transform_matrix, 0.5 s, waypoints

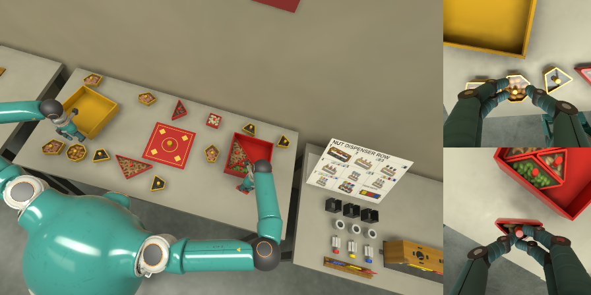R 448 -442 119, -1 0 -100, 72 -69 -1, 0, tips 0 -7 144, 12 16 147, -12 3 143. L 348 348 106, 1 0 -100, 0 -100 0, 26, tips 0 22 146, 12 -21 146, -12 -20 146. Base. Camera 42 -315 1208, 44 4 -89, 37 -92 14
right matrix: 0.693 0.721 -0.009 0.448 0.721 -0.693 -0.001 -0.442 -0.007 -0.006 -1.000 0.119; gripper: 0.000; thumb: 0.000 -0.007 0.144; index: 0.012 0.016 0.147; middle: -0.012 0.003 0.143
left matrix: 1.000 0.000 0.010 0.348 0.000 -1.000 0.002 0.348 0.010 -0.002 -1.000 0.106; gripper: 0.026; thumb: 0.000 0.022 0.146; index: 0.012 -0.021 0.146; middle: -0.012 -0.020 0.146
base: 0.000 0.000 0.000

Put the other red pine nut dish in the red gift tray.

right matrix: 0.693 0.721 -0.011 0.449 0.721 -0.693 -0.002 -0.441 -0.009 -0.007 -1.000 0.122; thumb: 0.000 -0.001 0.141; index: 0.012 0.002 0.142; middle: -0.012 0.005 0.143
left matrix: 1.000 0.000 0.009 0.348 0.000 -1.000 0.002 0.348 0.009 -0.002 -1.000 0.105; thumb: 0.000 0.023 0.145; middle: -0.012 -0.021 0.146
base: 0.000 0.000 0.001
